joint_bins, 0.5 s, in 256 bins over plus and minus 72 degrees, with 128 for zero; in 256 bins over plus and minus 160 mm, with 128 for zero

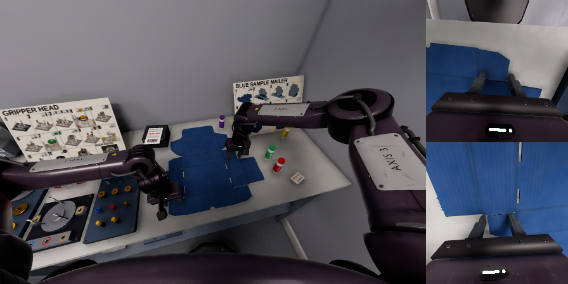R joints 96 17 -126 72 -55 19 137, 562 -105 15, -2 9 -100, -21 97 9, 50. L joints 74 55 -98 126 -73 -20 170, 333 166 15, 2 -8 -100, -21 97 -8, 51. Torso joints 762. Base. Head 0 49. Camera 134 2 620, 66 0 -76, 0 -100 0

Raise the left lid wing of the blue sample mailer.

129 139 132 145 126 118 134 116 127 129 127 134 127 125 129 116 126 128 128 128 128 128
